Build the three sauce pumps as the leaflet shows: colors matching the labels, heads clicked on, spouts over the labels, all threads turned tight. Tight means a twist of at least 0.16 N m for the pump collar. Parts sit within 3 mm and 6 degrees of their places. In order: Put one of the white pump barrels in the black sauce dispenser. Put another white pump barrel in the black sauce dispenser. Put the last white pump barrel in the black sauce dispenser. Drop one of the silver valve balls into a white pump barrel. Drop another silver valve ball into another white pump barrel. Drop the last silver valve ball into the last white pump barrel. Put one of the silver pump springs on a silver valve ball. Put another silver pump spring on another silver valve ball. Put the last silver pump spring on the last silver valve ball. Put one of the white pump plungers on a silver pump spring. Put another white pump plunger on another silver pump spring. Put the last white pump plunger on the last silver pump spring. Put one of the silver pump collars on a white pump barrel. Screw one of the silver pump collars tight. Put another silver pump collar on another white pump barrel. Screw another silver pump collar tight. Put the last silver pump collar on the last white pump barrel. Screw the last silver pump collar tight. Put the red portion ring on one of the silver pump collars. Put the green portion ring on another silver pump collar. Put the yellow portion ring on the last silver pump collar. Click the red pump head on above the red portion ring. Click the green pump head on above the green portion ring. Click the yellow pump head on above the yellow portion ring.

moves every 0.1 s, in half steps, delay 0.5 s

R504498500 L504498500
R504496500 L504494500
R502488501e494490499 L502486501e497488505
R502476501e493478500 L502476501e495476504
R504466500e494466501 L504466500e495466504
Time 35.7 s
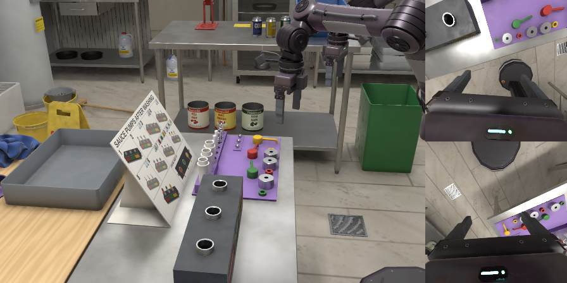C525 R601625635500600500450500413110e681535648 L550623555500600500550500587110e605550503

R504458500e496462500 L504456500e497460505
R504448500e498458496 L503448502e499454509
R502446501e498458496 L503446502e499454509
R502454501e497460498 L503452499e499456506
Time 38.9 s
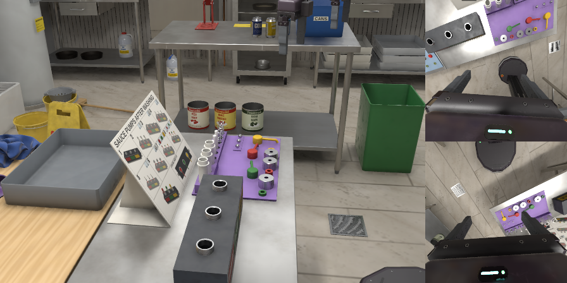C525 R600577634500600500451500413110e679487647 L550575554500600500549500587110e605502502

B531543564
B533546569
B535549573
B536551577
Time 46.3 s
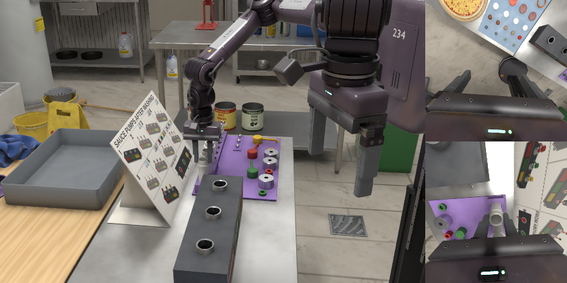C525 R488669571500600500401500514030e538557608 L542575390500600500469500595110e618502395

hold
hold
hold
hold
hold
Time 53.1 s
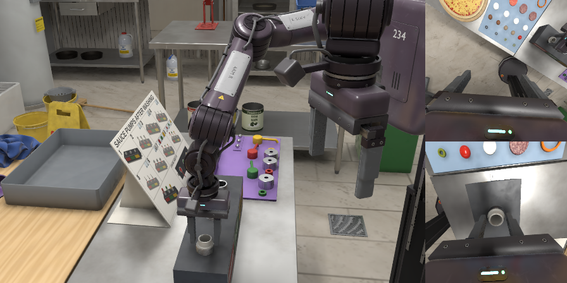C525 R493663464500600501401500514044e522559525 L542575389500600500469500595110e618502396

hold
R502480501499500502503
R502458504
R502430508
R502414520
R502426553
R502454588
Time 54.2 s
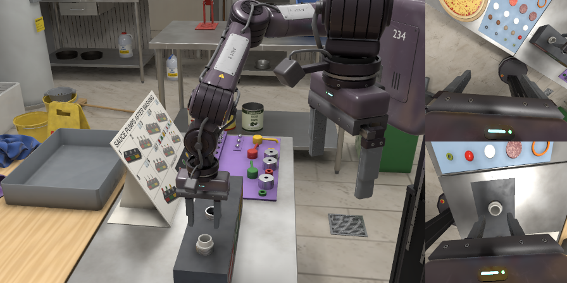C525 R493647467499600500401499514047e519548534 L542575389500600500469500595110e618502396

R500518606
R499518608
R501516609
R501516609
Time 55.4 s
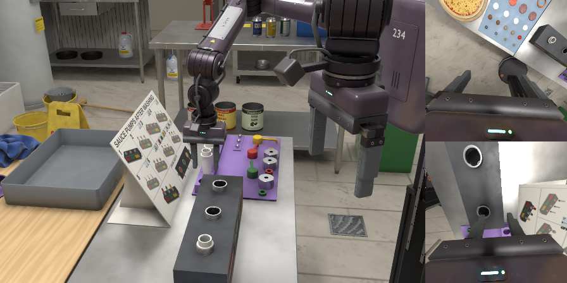C525 R491653540500600500401500515047e527547594 L542575390500600500469500595110e618502395

R501516604
R502516600
R500510575
R500506549
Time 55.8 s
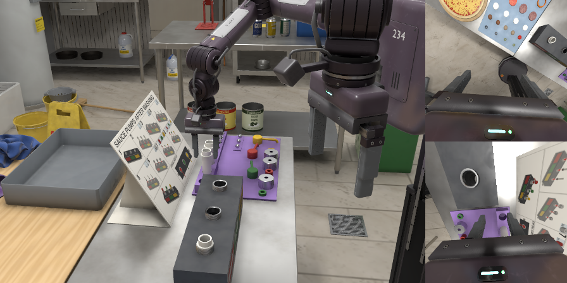C525 R491656560500600500401500515047e539552608 L542575390500600500469500595110e618502396

R502502523
hold
hold
hold
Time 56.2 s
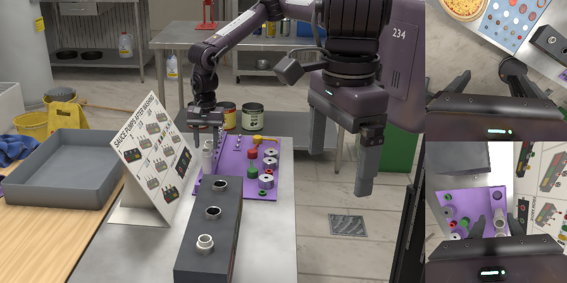C525 R491660582500600500401500515047e548555616 L542575390500600500469500595110e618502395

hold
hold
R502498497
R503498495
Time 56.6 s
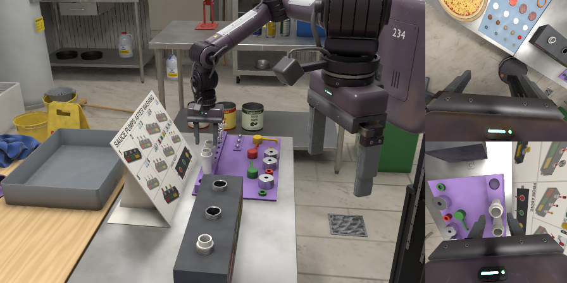C525 R491661587500600500401500515047e549556617 L542575390500600500469500595110e618502395

hold
hold
hold
R501514498
R501528498
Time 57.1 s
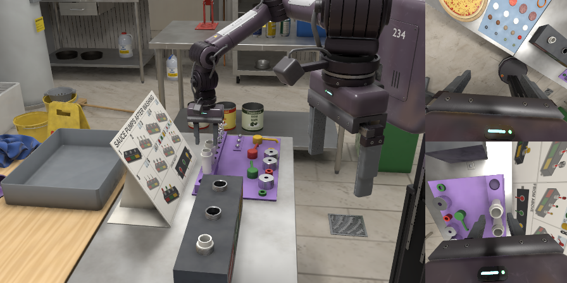C525 R491661586500600500401500515047e549556617 L542575390500600500469500595110e618502395

R500534500
R500530500
R503518499
hold
hold
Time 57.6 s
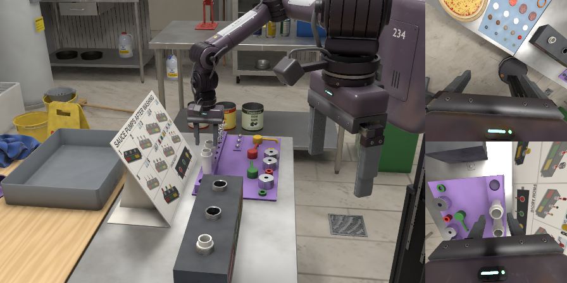C525 R491664586500600500401500515047e547556616 L542575390500600500469500595110e618502395

R503496499500500500478
hold
hold
hold
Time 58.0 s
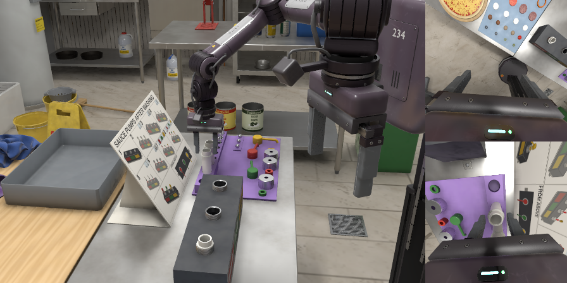C525 R490669586500600500401500515047e546557615 L542575390500600500469500595110e618502395

hold
hold
hold
R503498499500500500493
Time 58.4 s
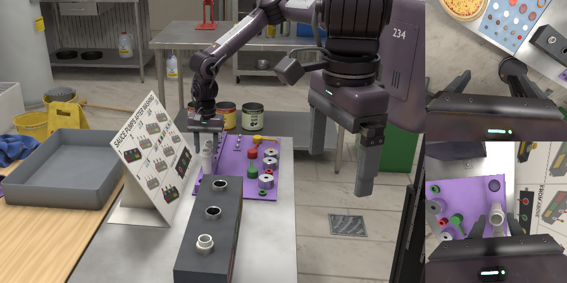C525 R490669586500600500401500515036e545557614 L542575390500600500469500595110e618502395

hold
R503498499500500500504
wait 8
R503482499
R503460499
R501430498
R503408495
R505402480
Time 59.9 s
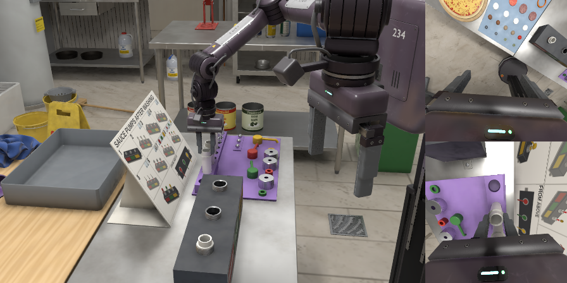C525 R490668586500600500401500515030e545557614 L542575390500600500469500595110e618502395

R506408459
R506426433
R507448413
R508466399
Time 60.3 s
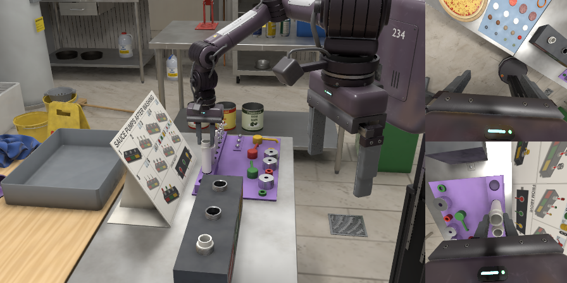C525 R490655586500600500401500515030e550555618 L542575390500600500469500595110e618502395

R511478396e448474456
R512486394e445470449
R511490396e444472442
R512496397e444476435
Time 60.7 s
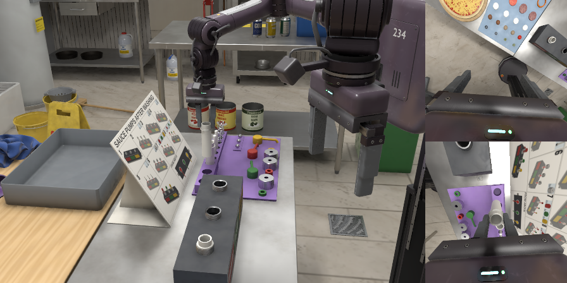C525 R491638570500600500401500515030e548552616 L542575390500600500469500595110e618502395

R511498396e447472427
R511500396e447478418
R508498397e453488417
R511498396e458492415
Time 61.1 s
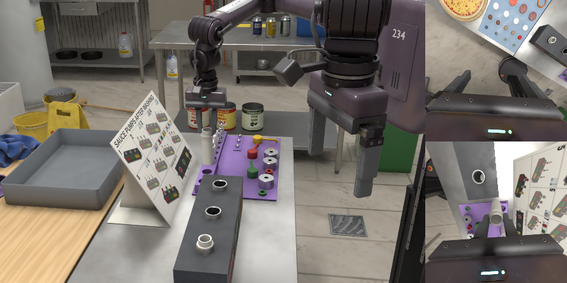C525 R493636547500600500401500515030e536546605 L542575390500600500469500595110e618502395

R511498396499500502500
R509498398
R510498405e478486406
R508498427e488482424
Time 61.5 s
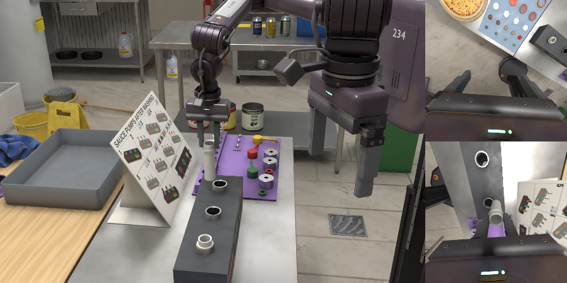C525 R495636526500600500401500515030e525542589 L542575390500600500469500595110e618502395

R505496454
R504498482
hold
R501500506
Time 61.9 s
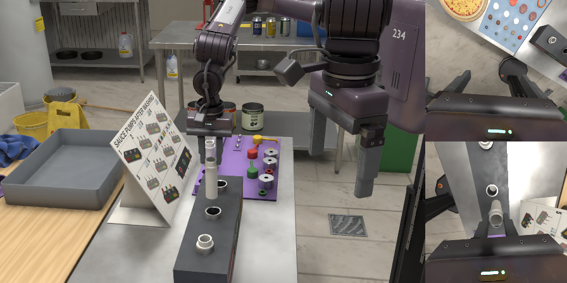C525 R497636502500600501401500515030e519540569 L542575389500600500469500595110e618502395

hold
R502498501
hold
hold
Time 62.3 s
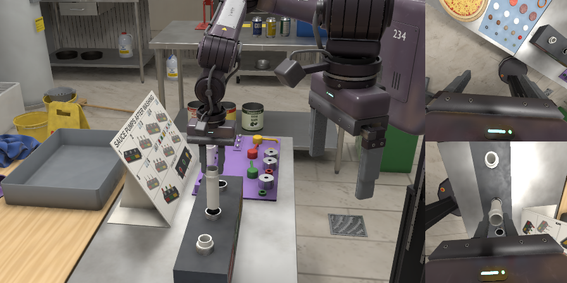C525 R497635497500600500401500515030e518539563 L542575389500600500469500595110e618502395

R500498504
hold
hold
hold
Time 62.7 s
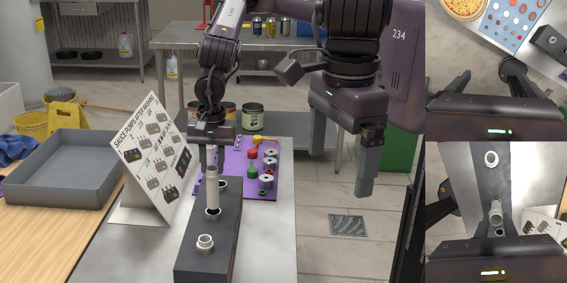C525 R497636497500600500401500515030e518539563 L542575389500600500469500595110e618502395

hold
R505506503
R504514505
R503520507
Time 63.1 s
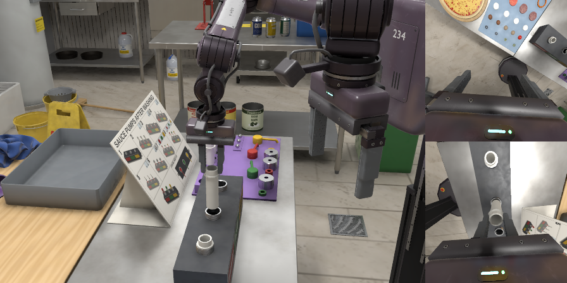C525 R497635497500600500401500515030e518539563 L542575389500600500469500595110e618502395

R501522506
R502532504
R502546501
R502560501
R502570501
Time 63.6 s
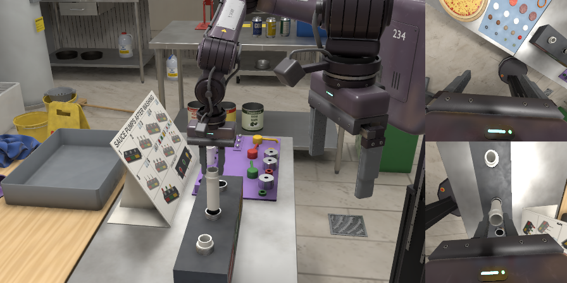C525 R497638498500600500401500515030e518540564 L542575389500600500469500595110e618502395

R501570503
R502562504
R503542502
R503524502500500500514
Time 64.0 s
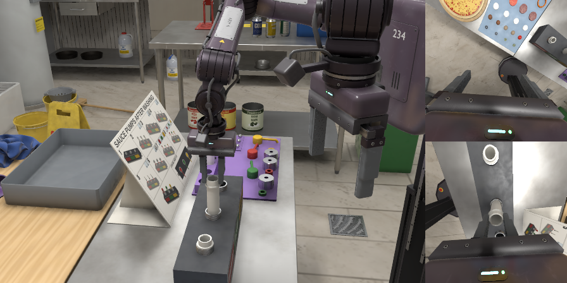C525 R497647498500600500401500515030e517546562 L542575389500600500469500595110e618502395

R501510503
hold
hold
hold
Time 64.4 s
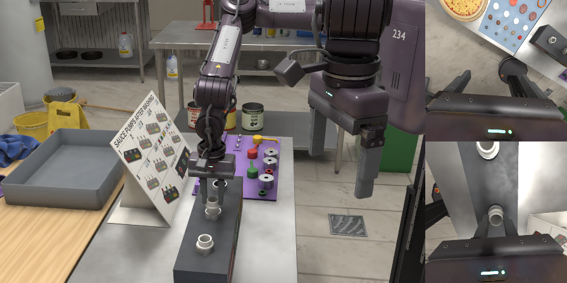C525 R497662498500600500401500515030e516553559 L542575389500600500469500595110e618502395

hold
hold
hold
hold
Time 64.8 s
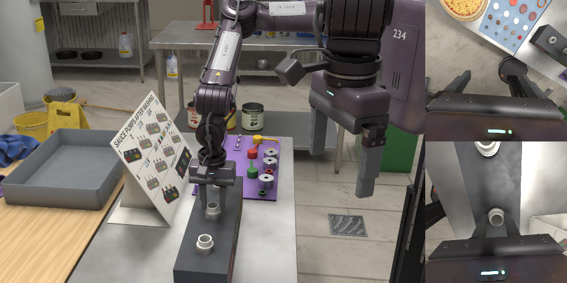C525 R497663498500600500401500515044e516554558 L543575389500600500469500595110e618502395

hold
R502500504
hold
hold
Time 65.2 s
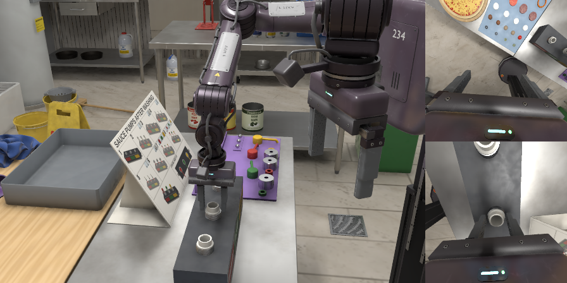C525 R497663498500600500401500515044e516554558 L542575389500600500469500595110e618502395

hold
R501482503500500500503
R501462503
R501434506
R502416515500502500500e506450520
R500428545500506500500
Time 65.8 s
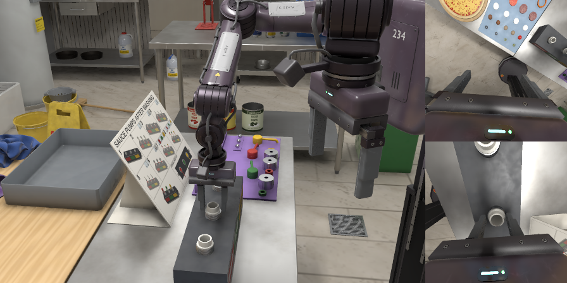C525 R497663498500600500401500515044e516554558 L542575389500600500469500595110e618502395

R499454577500510500500
R498482598500514500500
R497502607500516500500
R497514604498514499500
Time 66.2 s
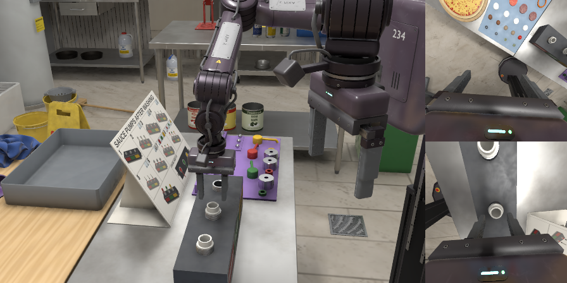C525 R497651499500600500401500515047e517547563 L542575389500600500469500595110e618502395

R498518602500514500500
R499518600500514500500
R499518600500514500500
R499518600500516500500
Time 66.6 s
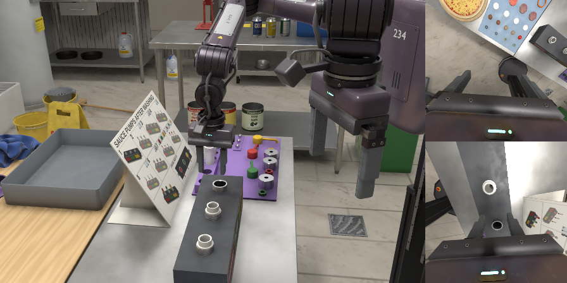C525 R496645519500600500403500525047e521544581 L542575390500600500469500595110e618502395

R498518602502516501500
R496518601502514501500e544524551
R496520601500514500500e546532547
R499520600500514500500
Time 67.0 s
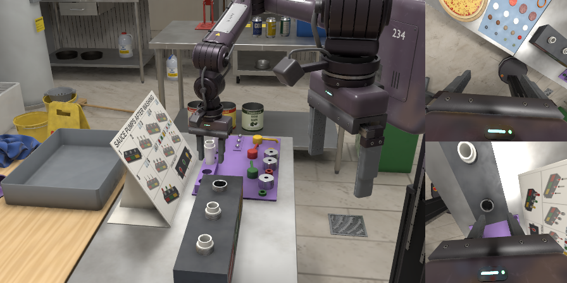C525 R495650544500600499407500537047e530547598 L542575390500600500469500595110e618502395

R499518600500514500500
R499516600500516500500
R497518599502516501500
R498518598502514501500
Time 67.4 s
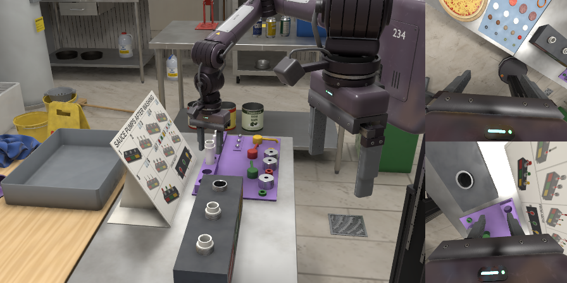C525 R494655566500600500412500547047e541552611 L542575390500600500469500595110e618502395

R498516591500512500500
R499512570500510500500
R500506545502506501500
R502502520502504501500
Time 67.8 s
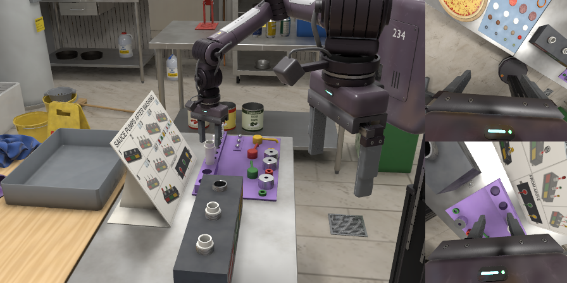C525 R493658586500600500417500556047e551555618 L542575390500600500469500595110e618502395

R502498504
hold
hold
hold
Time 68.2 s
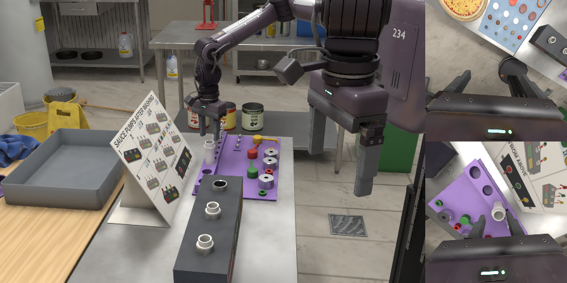C525 R493661602500600500421500562047e556557621 L542575390500600500469500595110e618502395

hold
R504498498
R503498495
hold
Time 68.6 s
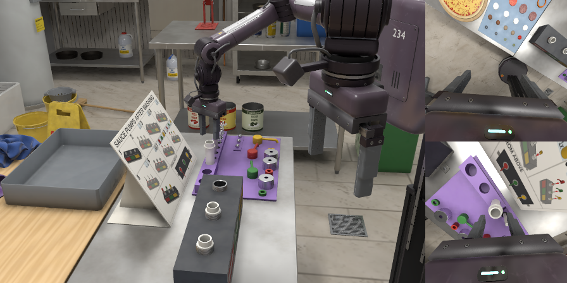C525 R493661602500600500422500562047e556557621 L542575390500600500469500595110e618502395

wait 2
R503512499
R503526499
R503532499
R501530498
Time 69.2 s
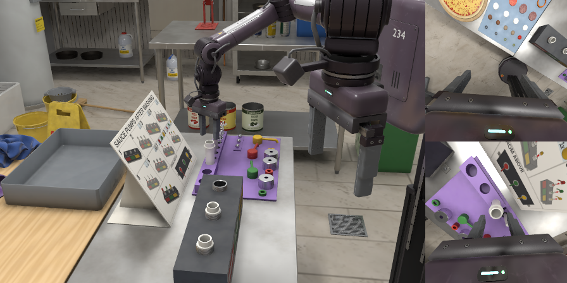C525 R493661602500600500422500562047e556557621 L542575390500600500469500595110e618502395

R503518499
hold
hold
R503496499500500500478
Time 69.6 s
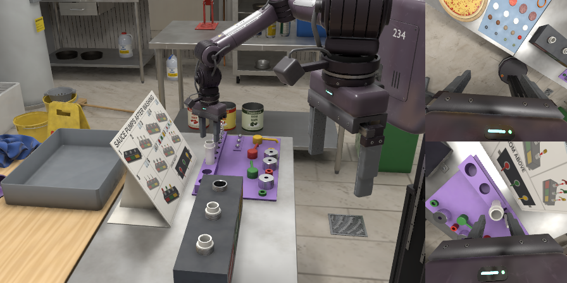C525 R493665602500600500422500562047e554557620 L542575390500600500469500595110e618502395

hold
hold
hold
hold
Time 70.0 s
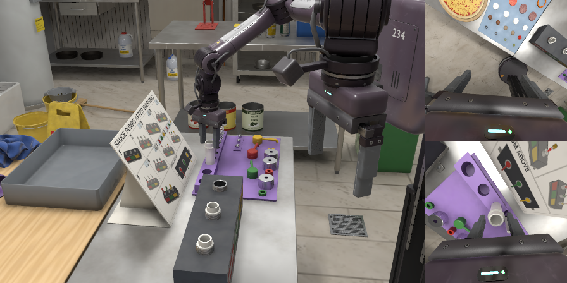C525 R493669602500600500422500562047e553558619 L542575390500600500469500595110e618502395

hold
hold
hold
R503498499500500500493
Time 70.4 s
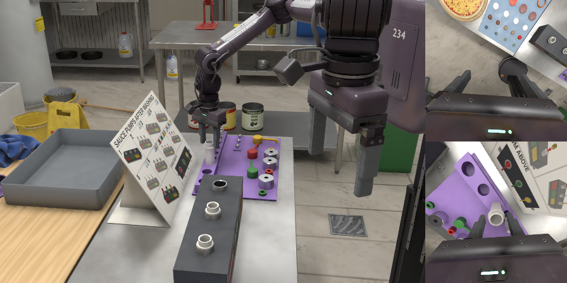C525 R493669602500600500422500562032e552558619 L542575390500600500469500595110e618502395

hold
R503498499500500500504
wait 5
R503478499
R503456499
R502426497
R503402492
R507396474
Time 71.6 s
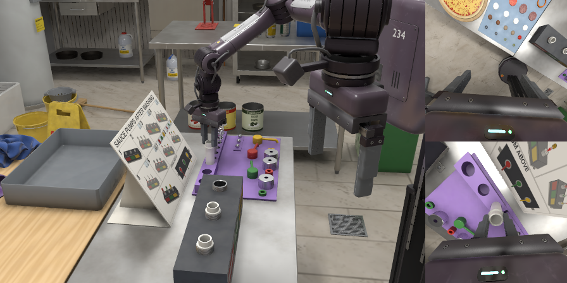C525 R493669602500600500422500562030e552558619 L542575390500600500469500595110e618502395

R509406451
R510430424
R514452402
R515470392
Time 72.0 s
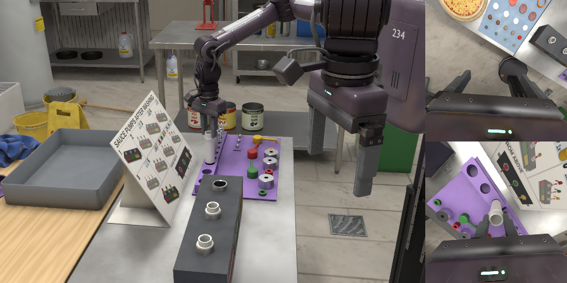C525 R493654601500600500422500562030e558556622 L542575390500600500469500595110e618502395

R516482390
R516490390e447480467
R518496391e441480459
R516496390e437470449
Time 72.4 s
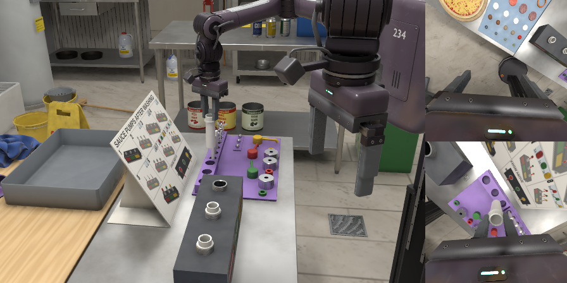C525 R495638583500600500422500562030e557555622 L542575390500600500469500595110e618502396

R517498388e435464441
R515496392e436468432
R516498399e441476428
R514500421e455486439
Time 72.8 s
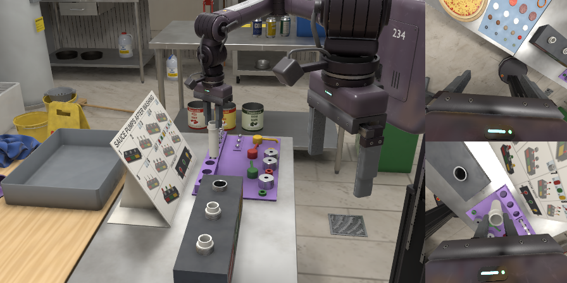C525 R498636562500600500422500562030e546551615 L542575390500600500469500595110e618502395

R509498447
R506498475
hold
hold
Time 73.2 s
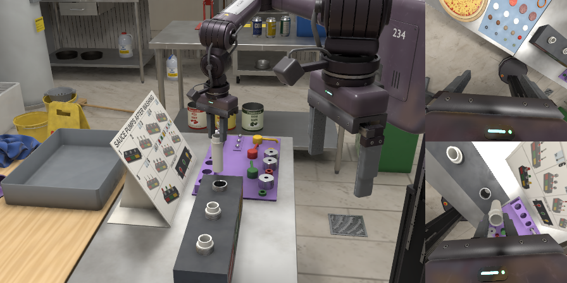C525 R501636536500600501422500562030e532544601 L542575390500600500469500595110e618502395

hold
hold
hold
R502498501
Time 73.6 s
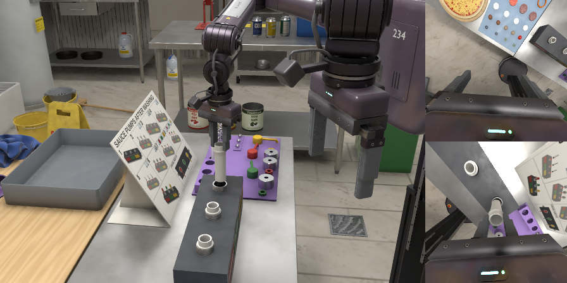C525 R502636531500600500422500562030e529543595 L542575389500600500469500595110e618502395

R501498503
hold
hold
hold
